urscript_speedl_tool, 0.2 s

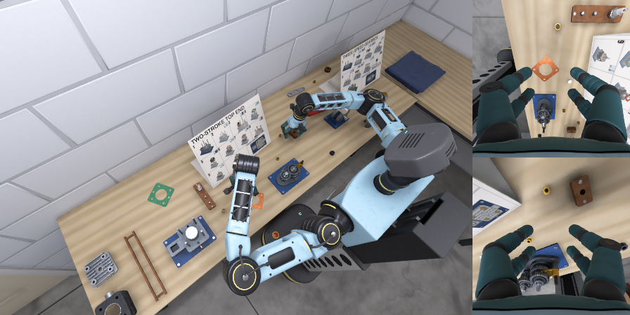R 324 938 643, 0 100 0, 97 0 23, 50, tips 19 -33 131, 19 33 131, -19 33 131, -19 -33 131. L 62 848 302, 0 100 0, -61 0 79, 53, tips 19 35 131, 19 -35 131, -19 -35 131, -19 35 131. Base. Camera 1068, 4 88 46, 100 -4 0

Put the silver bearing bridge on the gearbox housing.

speedl(in_tool([0.153, 0.063, 0.003, 0.00, 0.02, 1.73]), a=5) # right
rq_move(142) # right
set_thumb([0.000, 0.000, 0.000]) # right
set_index([0.000, 0.000, 0.000]) # right
set_middle([0.000, 0.000, 0.000]) # right
set_ring([0.000, 0.000, 0.000]) # right
speedl(in_tool([0.000, 0.000, 0.000, 0.00, 0.00, 0.00]), a=5) # left
rq_move(134) # left
set_thumb([0.000, 0.000, 0.000]) # left
set_index([0.000, 0.000, 0.000]) # left
set_middle([0.000, 0.000, 0.000]) # left
set_ring([0.000, 0.000, 0.000]) # left
set_base([0.000, 0.000, 0.00])
